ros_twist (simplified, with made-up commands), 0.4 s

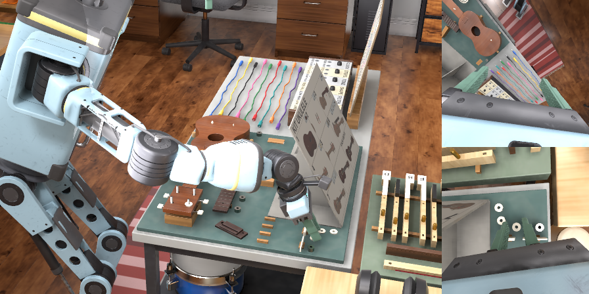R 684 -356 834, 47 -1 -88, -4 -100 0, 28. L 366 282 1210, 0 0 -100, -42 91 0, 110. Base. Camera 494 -1782 1878, -3 87 -49, 100 4 1

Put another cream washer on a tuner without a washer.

right_twist: {linear: {x: 0.000, y: 0.000, z: -0.016}, angular: {x: 0.00, y: 0.00, z: 0.00}}
right_gripper: {position: 0.028}
left_twist: {linear: {x: 0.000, y: 0.000, z: 0.000}, angular: {x: 0.00, y: 0.00, z: 0.00}}
left_gripper: {position: 0.110}
cmd_vel: {linear: {x: 0.000, y: 0.000}, angular: {z: 0.000}}
